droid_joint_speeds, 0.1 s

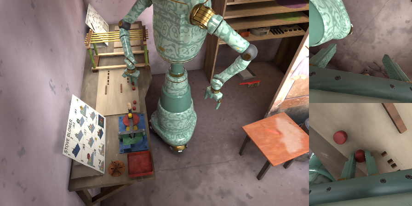R joints 39 31 -91 85 63 -72 -123, 315 -157 830, 1 0 -100, 50 -87 0, 23. L joints -44 54 -38 99 6 -34 70, -22 360 797, 6 -4 -100, 8 100 -4, 110. Torso joints 536. Base. Camera 952 1034 2020, -39 -56 -73, -79 61 -4

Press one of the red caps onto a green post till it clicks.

[0.13, 0.20, 0.02, 0.52, 0.14, -0.36, 0.30, 1.00, 0.00, 0.00, 0.00, 0.00, 0.00, 0.00, 0.00, 0.00, 0.000, 0.000, 0.000, 0.00]
